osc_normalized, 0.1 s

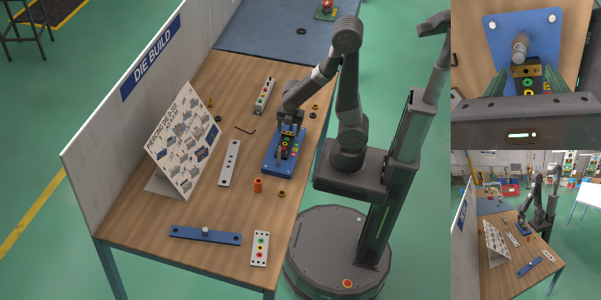R 324 -43 71, 0 0 -100, -100 1 0, 68. Base. Camera 82 1444 1493, 24 -65 -72, -95 -32 -2

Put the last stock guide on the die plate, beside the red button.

[0.027, -0.011, 0.051, 0.000, 0.000, -0.021, -0.23, 0.000, 0.000, 0.000]
